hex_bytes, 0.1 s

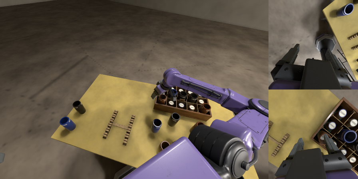R 159 542 432, -15 96 24, 85 0 53, 72. L -489 399 27, 0 100 0, 87 0 48, 94. Base. Head -29 49. Camera 702, 0 75 66, 100 0 0

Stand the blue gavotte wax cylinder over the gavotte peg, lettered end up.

85E6E581B8128087A93AB800800800800800800000800800800800800
